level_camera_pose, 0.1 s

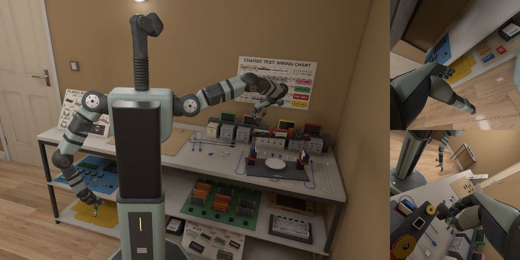R 374 554 1445, -2 100 1, -99 -2 16, 10, tips 12 28 104, 19 50 105, 5 50 105, -9 36 47. L -530 1092 1292, 2 100 1, 3 1 -100, 81, tips 13 10 103, 18 -89 104, 3 -90 105, -11 -90 102. Base. Camera 1620, 1 40 92, 100 -3 0
R593638611498600501401498516010t500500500i500500500m500500500r500500500 L367773573502600501503501400081t500500500i500500500m500500500r500500500 B500500500

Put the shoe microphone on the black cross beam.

R599640606499600500401499512000t502518493i499490497m499491496
